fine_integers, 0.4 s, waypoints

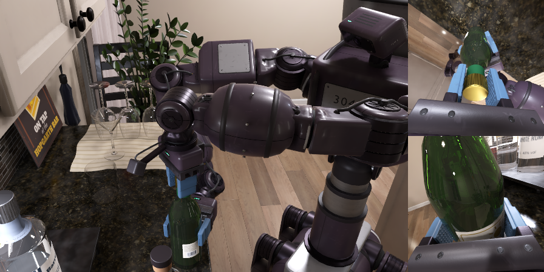R 628 -186 120, 93 36 0, 36 -93 -2, 73. L 626 -191 257, 0 1 -100, -31 -95 -1, 33. Camera 1017 197 710, -65 -55 -52, -65 76 0
62830,-18633,12020,-20129,-3531,-20134,7287,62598,-19130,25677,-30910,4835,69,3345

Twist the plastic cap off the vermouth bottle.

62839,-18636,12204,-20243,-3393,-20241,6286,62494,-19180,25728,-30069,-8899,-45,39
